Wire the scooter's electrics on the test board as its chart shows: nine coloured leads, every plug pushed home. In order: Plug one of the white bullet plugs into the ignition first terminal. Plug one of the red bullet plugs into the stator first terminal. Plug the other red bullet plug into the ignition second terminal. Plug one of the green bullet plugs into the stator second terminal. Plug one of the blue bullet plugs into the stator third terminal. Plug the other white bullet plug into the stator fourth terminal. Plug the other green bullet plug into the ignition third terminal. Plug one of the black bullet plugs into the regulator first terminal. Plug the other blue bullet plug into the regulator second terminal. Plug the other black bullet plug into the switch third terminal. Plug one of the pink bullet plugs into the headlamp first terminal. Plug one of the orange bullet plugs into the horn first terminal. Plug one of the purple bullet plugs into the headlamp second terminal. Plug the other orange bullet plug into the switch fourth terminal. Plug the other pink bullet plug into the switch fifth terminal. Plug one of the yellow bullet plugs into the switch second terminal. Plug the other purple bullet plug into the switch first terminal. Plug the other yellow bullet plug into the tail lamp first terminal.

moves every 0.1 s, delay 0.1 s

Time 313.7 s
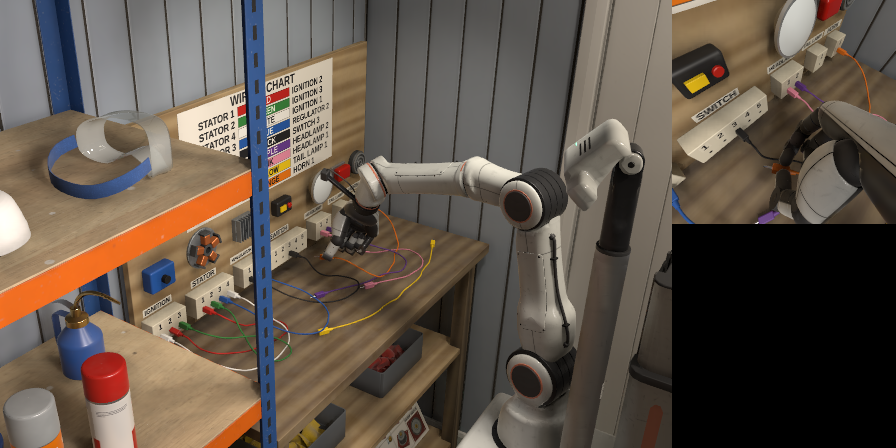C527 R498737674452585480519533592000t524552654i528579657m509564589r486561580l469559572e597652581

R487504519496522502500
R486506517497517502500
R487509515499510501500
R488510511
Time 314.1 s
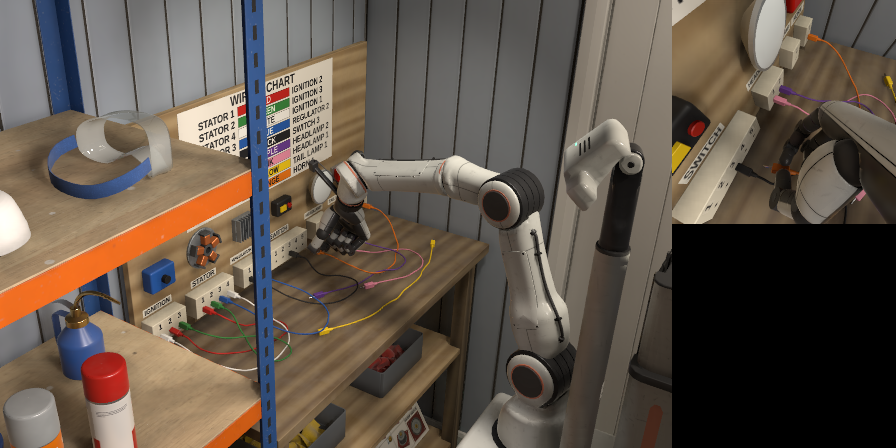C527 R492739683445583490546540579000t524552654i528579657m509564589r486561579l469559572e588656588

R493506506
hold
hold
hold
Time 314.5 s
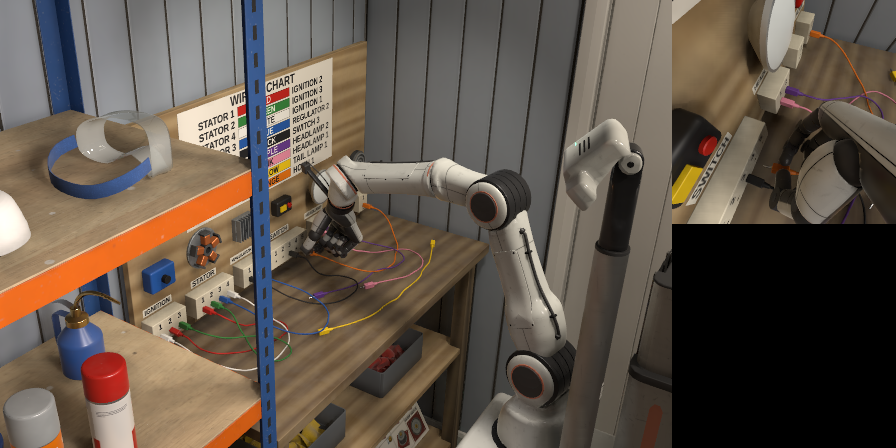C527 R488742687444583492549540577000t524552654i528579657m509564589r486561579l469559572e584658592

R500500500500502500500
R498500501498506498500
R497499501497509497500
R496499502498508497500t505520490i502480487
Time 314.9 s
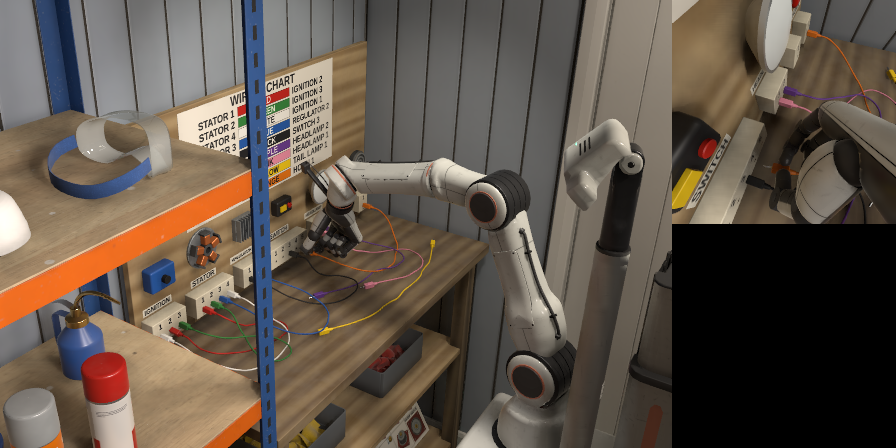C527 R488742687445583493552541575000t524552654i528579657m509564589r486561579l469559572e583658592

R496499503499505498500
R496500503499502499500
R496500502
R497499502
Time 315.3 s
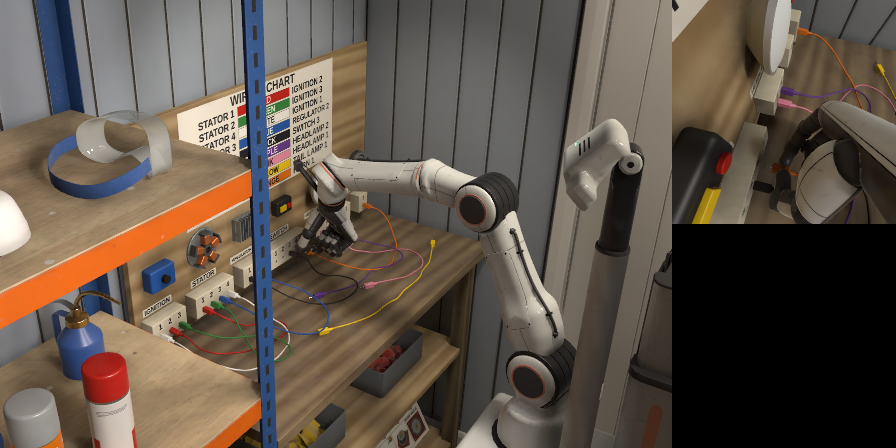C527 R486742688447585496560540569000t524552654i527579657m509564589r486561579l469559572e579661595

R498499502
R498498502
R498499501
hold
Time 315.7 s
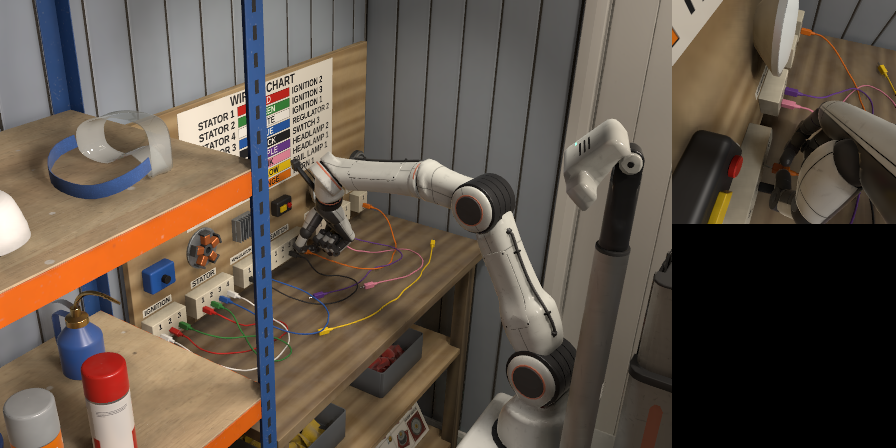C527 R484742689447585496560540569000t524552654i527579657m509564589r486561579l469559572e578662596

hold
hold
R499499501
R497499502
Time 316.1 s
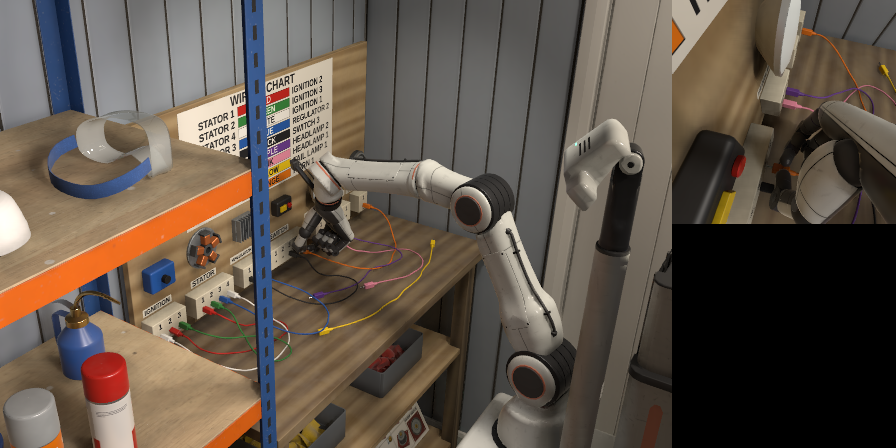C527 R484742689447585496560540569000t524552654i527579657m509564589r486561579l469559572e578662596

R496499503
R495500504t506520490
R495500504
R494499504
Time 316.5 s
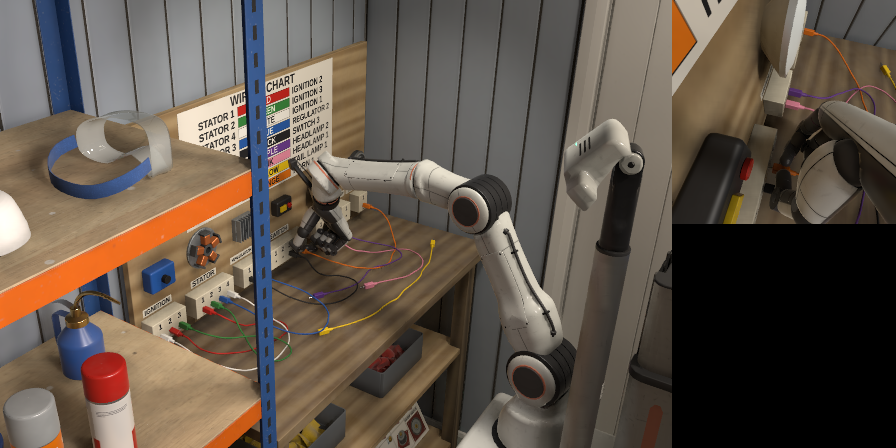C527 R483743690447585496560540569000t524552654i527580657m509564589r486561579l469559572e576663597

R494499504
R494499503
hold
Rt504520490
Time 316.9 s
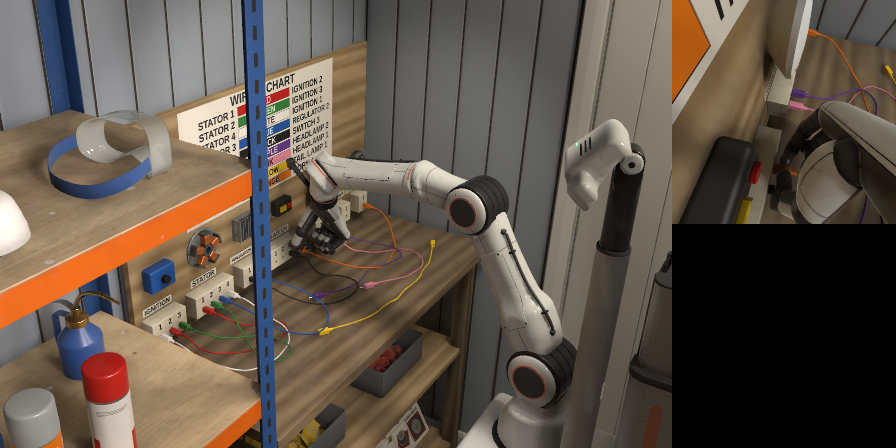C527 R482743691447585496560541569000t523552654i527580657m509564589r486561579l469559572e575664598

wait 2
R498500501
R500500500
R501499499
R502499498
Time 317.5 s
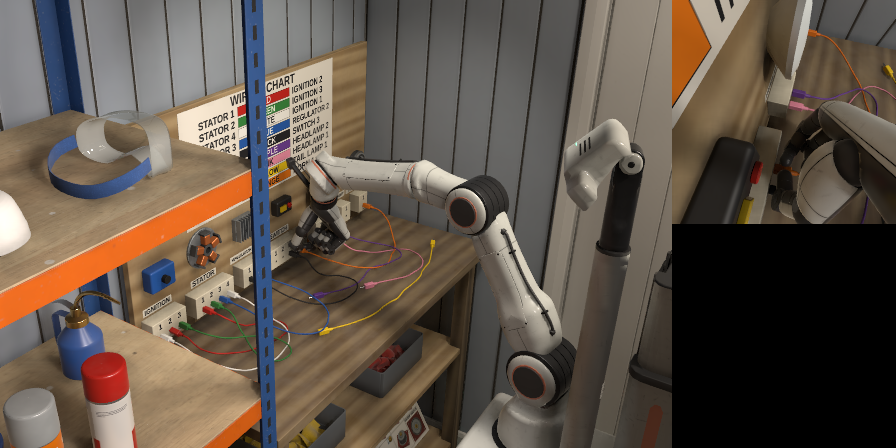C527 R481742691447585496560541569000t522553654i527580657m509564589r486561579l469559572e575664598

hold
hold
Rt503515493i502485491
Rt501505498i500494497
Rt500499500i500501500
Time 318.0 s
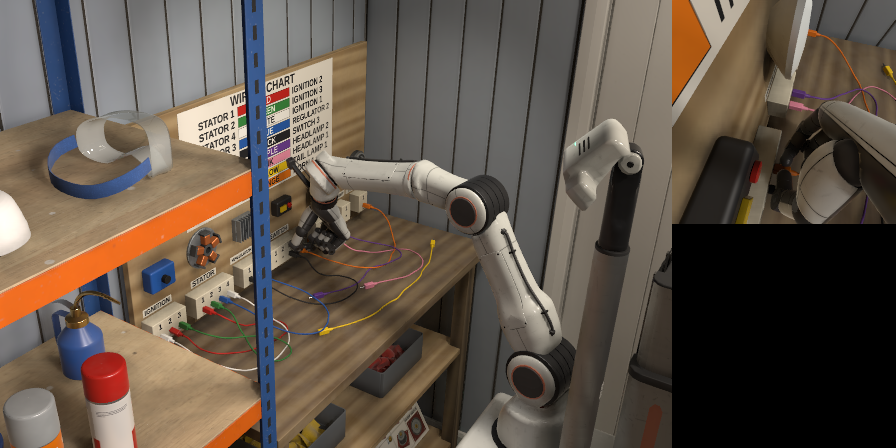C527 R482742691447585496560540569000t523552654i526580657m509564589r486561579l469559572e576663598

Rt500499500
Rt500498500i501502500
Rt500498500i500502500
Rt500494500i499507499m500499502r500499502l500499502
R501499499t501494500m500499508r500496505l501497504
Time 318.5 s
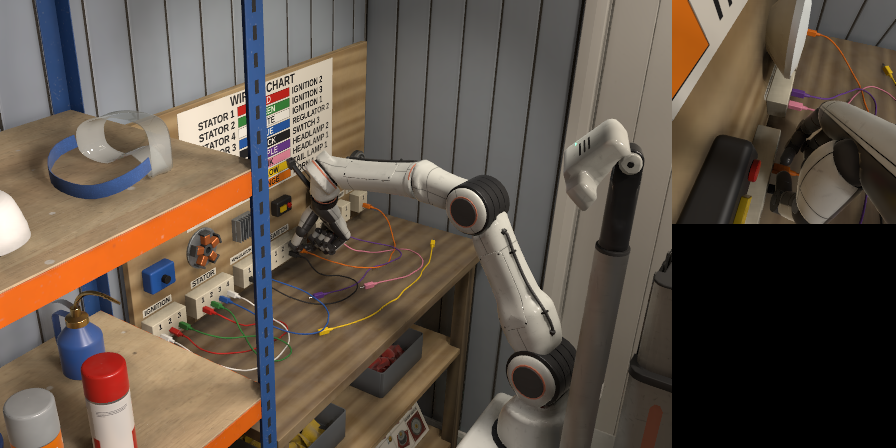C527 R482742691447585496560540569002t522550654i527582657m509564589r486561579l469559572e576663598

Rm500497511r500497508l501497508
Rt502496501i499501500m499498511r500499505l501499505
Rm499500508r500500503l500500503
Rt502496502r500500503l500500502
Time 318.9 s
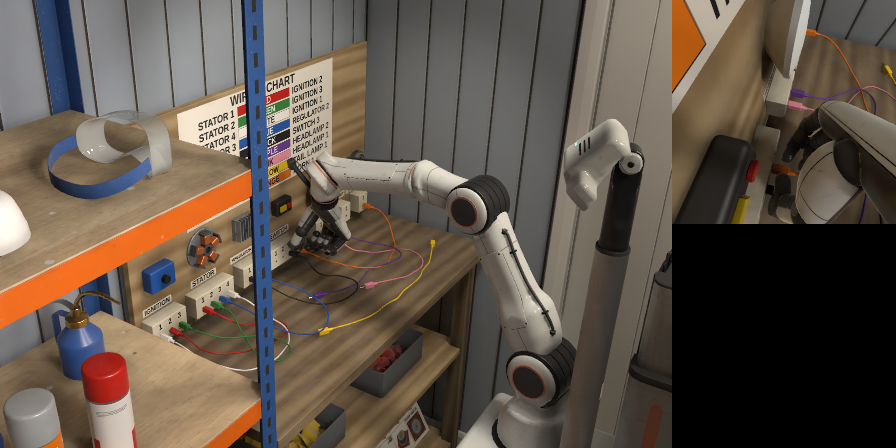C527 R482743691447585496560541569007t524546653i525588657m509561600r486558587l470556579e576663598

Rm500501503l500500502
Rt500499501r500500503l501500502
Ri500499500r500500503l501500502
R502499499t499503500i500497500m500500501r500500504l501499503
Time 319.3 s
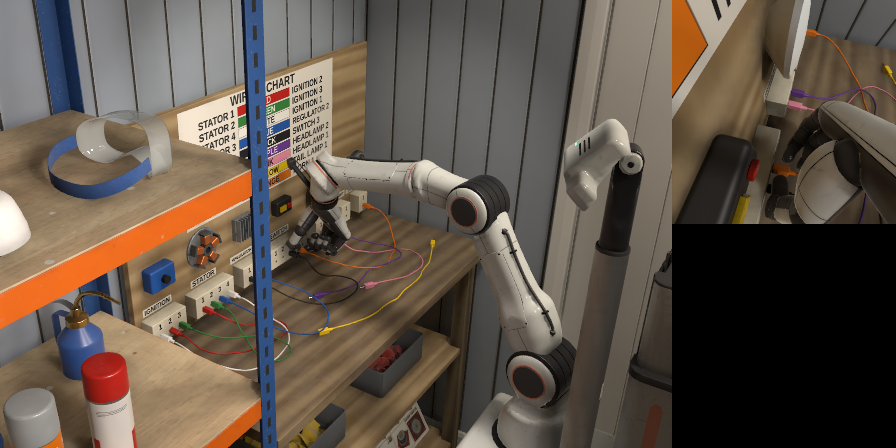C527 R482742691447585496560541569011t525543655i525588657m509562605r486557590l469556581e576663598

R510494497t500505498i501496498m500500499r500500502
R521487493501499500500t500511496i501490496m500500496r500500498l500500498
R531484490502492499500t501516493i502486493m500500495r500500496l501501496
R536486488504484497500t501512495i502489495m500500495r500500496
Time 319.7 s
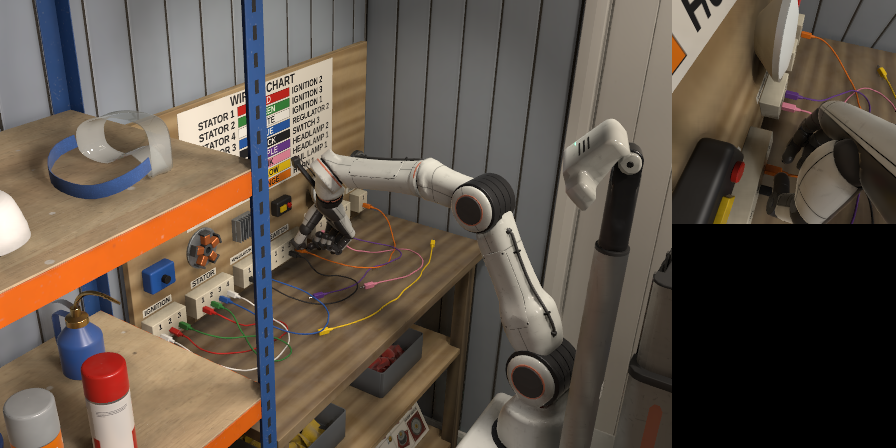C527 R486740690447585496559540570003t525548653i526584655m509562603r486557592l470555584e580661595

R538491488506479496500t499494503i499505503m500500504r500500503l500500503
R537494487507476496500t499490505i498510505m500499505r500500503l500500503
R535498487508475497500
R534500488508476498500m500501502r499500502l500500501
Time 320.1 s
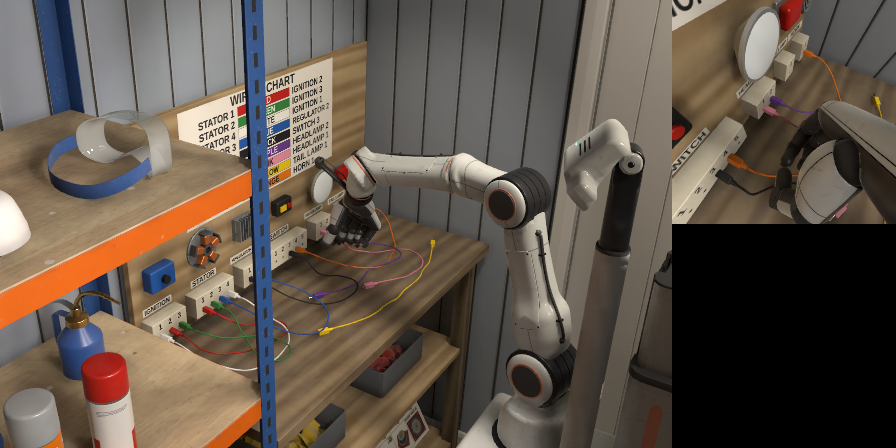C527 R502736684453588488537531588000t525551653i526582655m509561604r486557592l470556583e594654585

R532502489508477499500
R531503489508476500500
R528504489507478501500
R525505490506480501500
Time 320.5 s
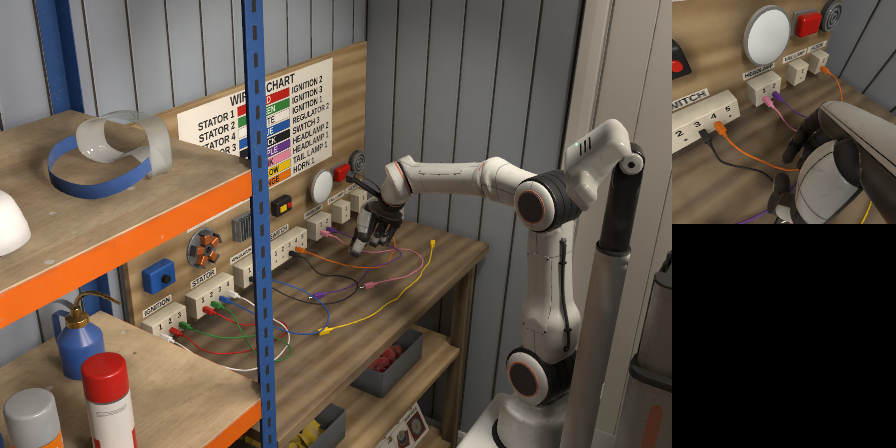C527 R516737679460590484502519598005t524547655i525586657m509562605r486557594l469556584e605650574

R522505491506481502500
R519505492505482502500
R518506492505483502500
R516508492504484503500
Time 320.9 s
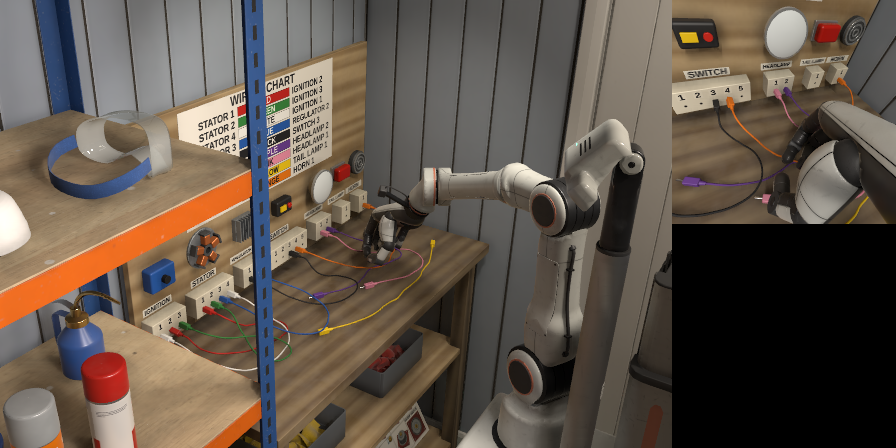C527 R526739675463591481473509596005t524547655i525586657m509562605r485557594l469556584e609650569

R513509493504485503500
R510510494503487503500
R505512494502491502500
R501516494501494501500
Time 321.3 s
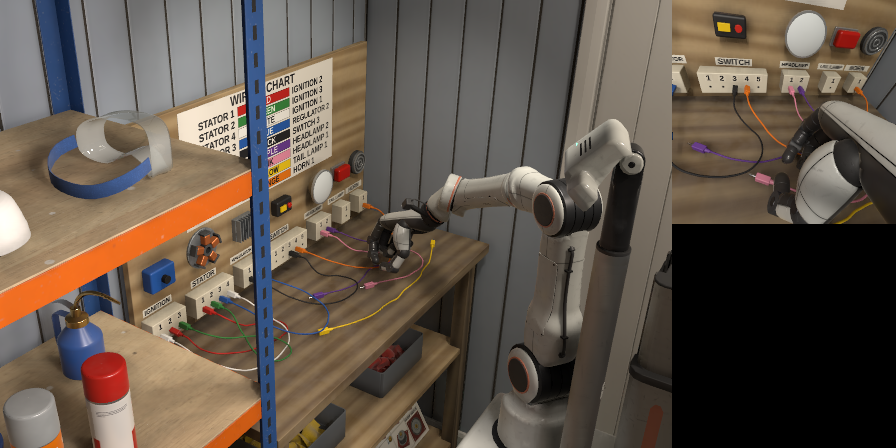C527 R532743673464591479452501588005t524547655i525586657m509562605r485557594l469556584e610650568

R499511496
R500505498
hold
hold
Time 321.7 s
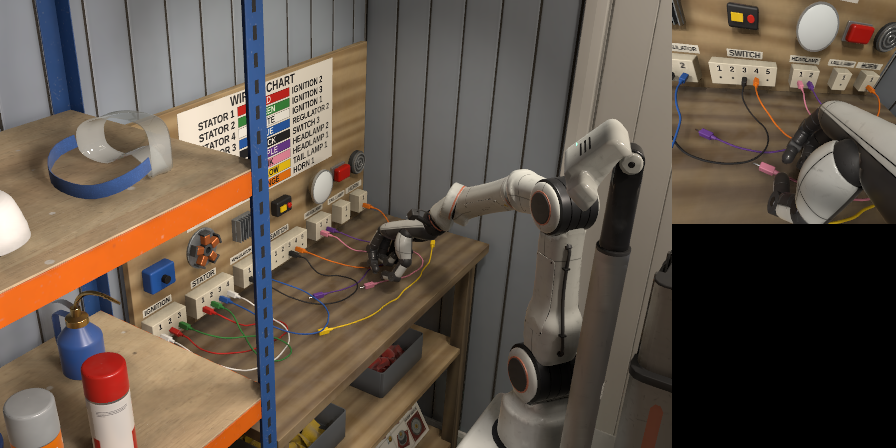C527 R532748671464591478448500585005t524547655i525586657m509562605r485557594l469556584e609650570

R496500498500499500500
R491501497
R488503497500498500500
R490505497500498501500
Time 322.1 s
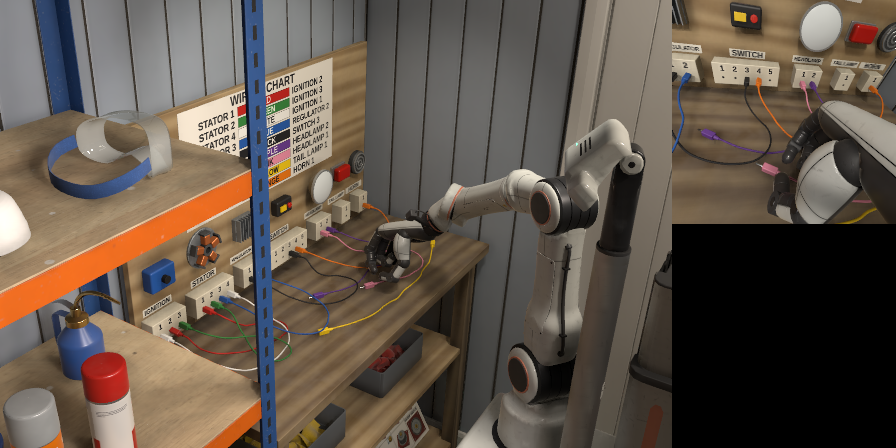C527 R531748670464591477447500585005t524547655i525586657m509562605r485557594l469556584e609650570

R493508497500498501500
R496510497
R498508499
R500506500
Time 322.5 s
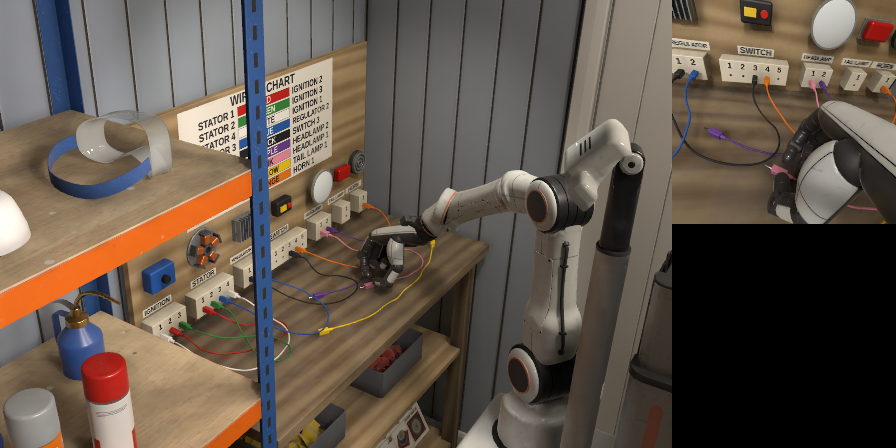C527 R527752669464590476445500583005t524547655i525586657m509562605r485557594l469556584e608650573

R500504500
R500504500
hold
hold
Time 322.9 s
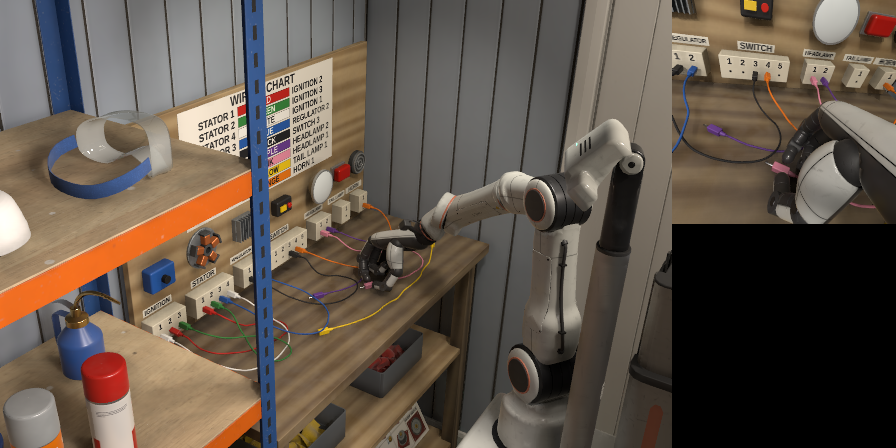C527 R527754669464590476445500583005t524547655i525586657m509562605r485557594l469556584e607650574

hold
Rt500507500i501495500
hold
Ri501495500
Rt500499500i500499500
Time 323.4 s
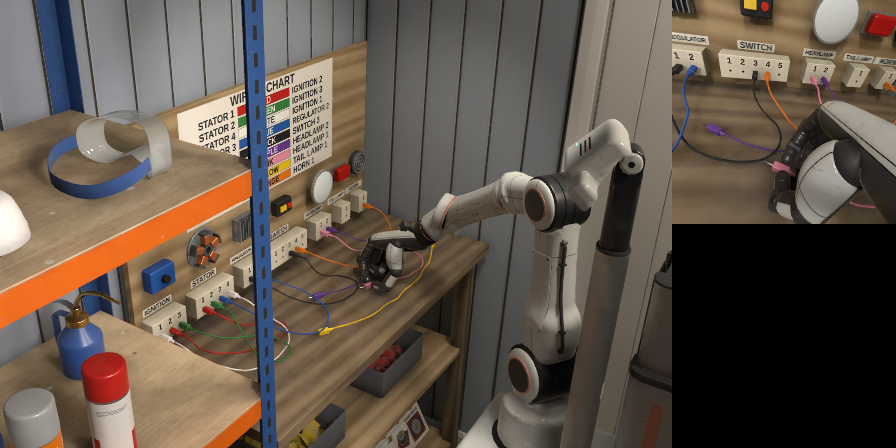C527 R527754669464590476445500583000t524552655i526583657m509562605r485557594l469556584e607650574

Rt500502498i500496498m500500498r500500498l501500499
Rt501506496i501493496m500499495r500500496l501501496
Rt501509495i501491495
Rm500500495r500500496l501501496
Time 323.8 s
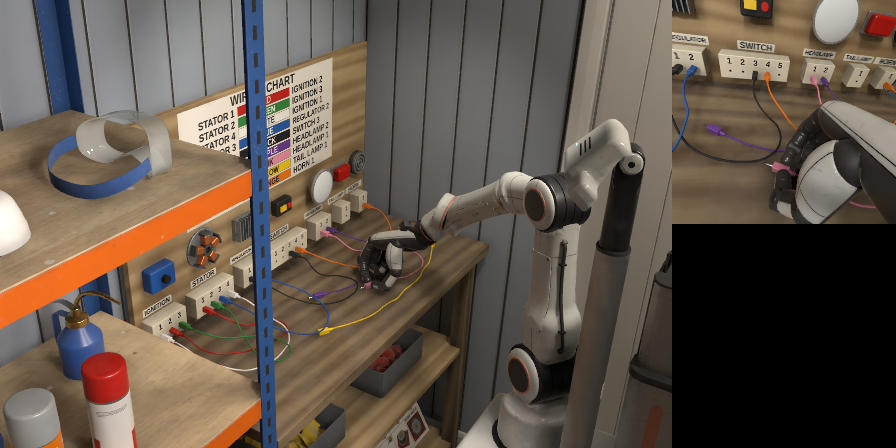C527 R527754669464590476445500583000t524553654i526581656m509562603r486557592l470556583e607650574

Ri501492496m500500495r500500496l501501497
Rr500501496l501501497
Rm500500496r500501496l500501497
Rt502508497m500500496r500501496l500501497
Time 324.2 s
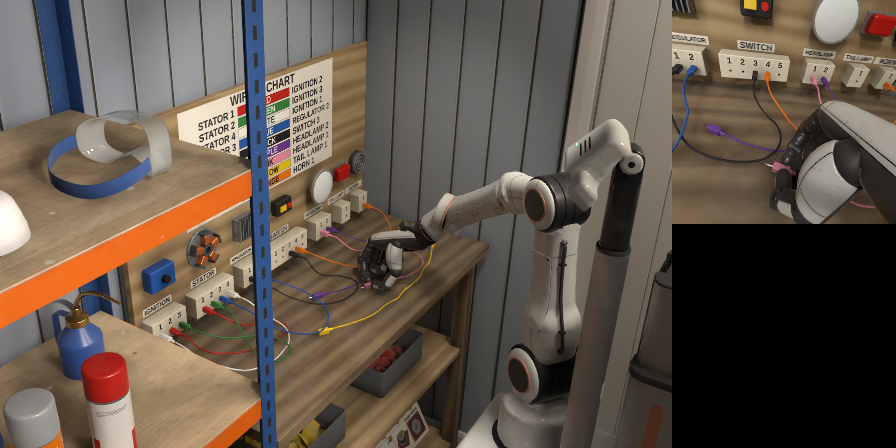C527 R527754669464590476445500583000t524553654i526581656m509561597r486557587l470557578e607650574

hold
R500494500t502514494i503487493m500501496r500501496l500501497
R499484501500501500500t503519490i504482489
R496478502499504499500t503520490i504481489m500501497r500501497l500501498
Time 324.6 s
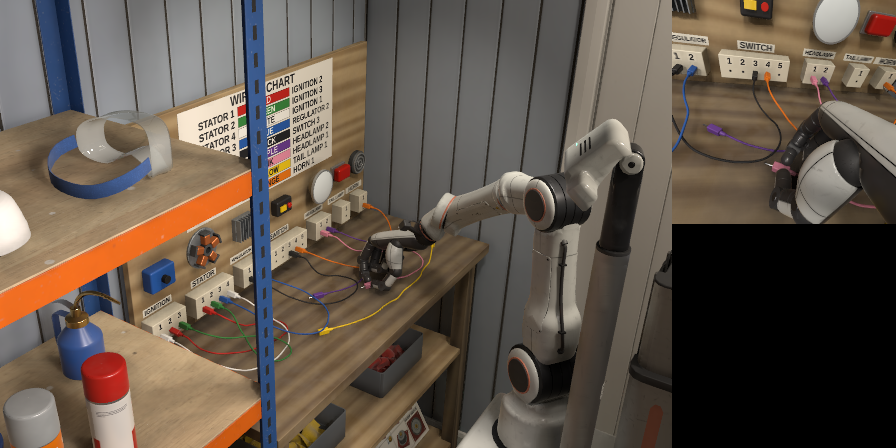C527 R527753669464590476445500583000t524553654i526581656m509562593r486558583l469559575e607650574

R494479504498509498500m500501498r500502498
R492483506497513498500i504480489l500500499
R489485507497516498500m500501499r499502499
R488488508497517498500
